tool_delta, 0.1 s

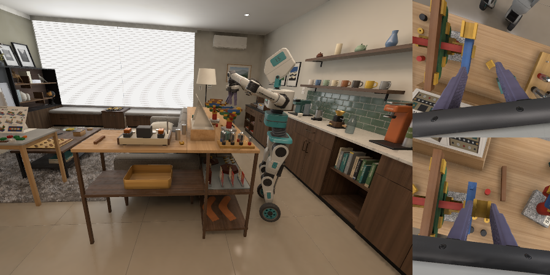R 235 237 1975, -39 92 -9, -22 0 98, 33. L 260 215 1715, 15 98 10, 53 1 -85, 58. Base. Camera 517, 1 31 95, 100 -5 0

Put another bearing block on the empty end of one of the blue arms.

R511480502500500500488 L467525537502508486500 B500500500
